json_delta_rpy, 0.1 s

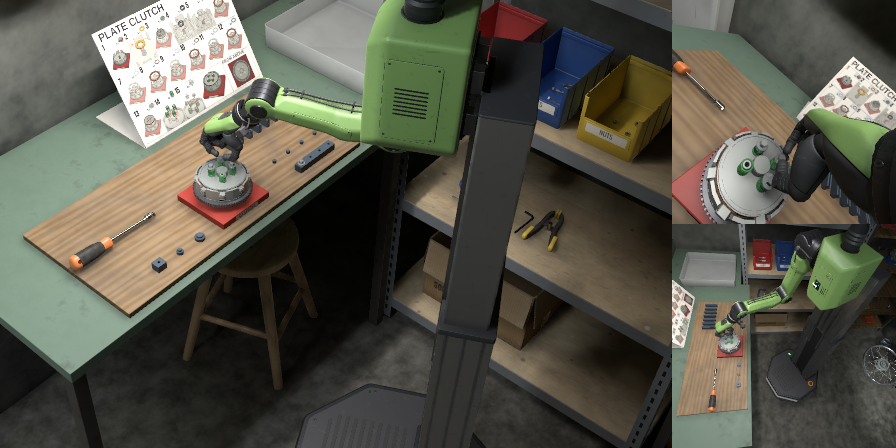R 488 -249 963, 0 0 -100, 96 -27 0, 4, tips 19 33 106, 18 60 108, 7 44 70, -10 41 62. Base. Camera -66 1304 2317, 13 -71 -69, -98 -21 4

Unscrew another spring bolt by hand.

{"arm": {"grip": 0.00, "thumb": {"thumb_x": -0.3, "thumb_y": 3.1, "thumb_z": -0.9}, "index": {"index_x": 0.3, "index_y": -3.7, "index_z": -1.0}}}
